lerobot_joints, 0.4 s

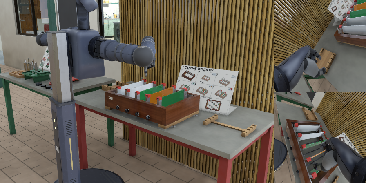R joints 82 90 -75 144 95 -56 2, 339 -219 303, 0 2 -100, 60 80 2, 40, tips 15 9 124, 15 84 125, 6 44 74, -10 40 66, -21 39 60. L joints 94 115 -81 131 98 -63 -1, 340 419 328, 0 0 -100, -96 30 0, 20, tips 15 -22 124, 15 -72 126, 6 -44 74, -10 -40 66, -22 -40 59. Torso joints 725. Base. Camera -621 -1609 683, 52 81 -28, 84 -54 -1
{"right_j1.pos": 82.1, "right_j2.pos": 89.7, "right_j3.pos": -74.8, "right_j4.pos": 144.0, "right_j5.pos": 95.1, "right_j6.pos": -56.4, "right_j7.pos": 2.0, "right_grip.pos": 42, "right_thumb_x.pos": 14.9, "right_thumb_y.pos": 9.0, "right_thumb_z.pos": 124.0, "right_index_x.pos": 14.8, "right_index_y.pos": 84.3, "right_index_z.pos": 125.3, "right_middle_x.pos": 6.2, "right_middle_y.pos": 43.6, "right_middle_z.pos": 74.1, "right_ring_x.pos": -9.7, "right_ring_y.pos": 40.5, "right_ring_z.pos": 66.1, "right_little_x.pos": -21.3, "right_little_y.pos": 38.7, "right_little_z.pos": 60.0, "left_j1.pos": 94.1, "left_j2.pos": 115.4, "left_j3.pos": -81.0, "left_j4.pos": 131.4, "left_j5.pos": 97.6, "left_j6.pos": -63.5, "left_j7.pos": -0.8, "left_grip.pos": 21, "left_thumb_x.pos": 14.8, "left_thumb_y.pos": -22.2, "left_thumb_z.pos": 124.2, "left_index_x.pos": 15.3, "left_index_y.pos": -71.6, "left_index_z.pos": 125.7, "left_middle_x.pos": 6.2, "left_middle_y.pos": -43.7, "left_middle_z.pos": 74.3, "left_ring_x.pos": -9.5, "left_ring_y.pos": -40.0, "left_ring_z.pos": 65.7, "left_little_x.pos": -21.7, "left_little_y.pos": -39.6, "left_little_z.pos": 59.0, "t1.pos": 724.8, "forward.pos": 0.0, "left.pos": 0.0, "turn_left.pos": 0.0}

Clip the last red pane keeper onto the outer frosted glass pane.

{"right_j1.pos": 85.7, "right_j2.pos": 103.7, "right_j3.pos": -78.1, "right_j4.pos": 143.7, "right_j5.pos": 99.4, "right_j6.pos": -56.4, "right_j7.pos": -3.6, "right_grip.pos": 41, "right_thumb_x.pos": 14.8, "right_thumb_y.pos": 9.1, "right_thumb_z.pos": 124.0, "right_index_x.pos": 14.5, "right_index_y.pos": 84.1, "right_index_z.pos": 125.2, "right_middle_x.pos": 6.2, "right_middle_y.pos": 43.7, "right_middle_z.pos": 74.2, "right_ring_x.pos": -9.7, "right_ring_y.pos": 40.5, "right_ring_z.pos": 65.8, "right_little_x.pos": -21.2, "right_little_y.pos": 38.6, "right_little_z.pos": 60.1, "left_j1.pos": 94.1, "left_j2.pos": 115.2, "left_j3.pos": -80.7, "left_j4.pos": 131.3, "left_j5.pos": 97.6, "left_j6.pos": -63.8, "left_j7.pos": -0.6, "left_grip.pos": 21, "left_thumb_x.pos": 14.8, "left_thumb_y.pos": -22.2, "left_thumb_z.pos": 124.2, "left_index_x.pos": 15.2, "left_index_y.pos": -71.2, "left_index_z.pos": 125.7, "left_middle_x.pos": 6.0, "left_middle_y.pos": -43.1, "left_middle_z.pos": 73.9, "left_ring_x.pos": -9.6, "left_ring_y.pos": -39.9, "left_ring_z.pos": 65.7, "left_little_x.pos": -21.6, "left_little_y.pos": -39.6, "left_little_z.pos": 59.1, "t1.pos": 723.1, "forward.pos": 0.0, "left.pos": 0.0, "turn_left.pos": 0.0}
